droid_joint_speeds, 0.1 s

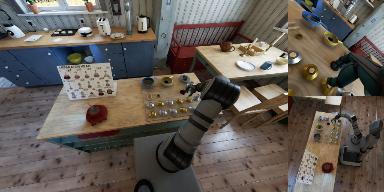R joints 48 35 2 95 45 37 -76, 458 -288 112, -6 10 -99, 100 -3 -6, 31, tips 13 17 105, 20 61 105, 5 61 105. Torso joints 560. Base. Head -8 52. Camera 14 147 725, 61 -9 -79, -15 -99 0

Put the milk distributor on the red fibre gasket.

[0.12, 0.53, -0.17, -0.79, -0.08, 0.06, 0.13, 0.62, 0.000, 0.000, 0.000, 0.000, 0.000, 0.000, 0.000, 0.000, 0.000, 0.000, 0.000, 0.000, 0.00, 0.00, 0.00]
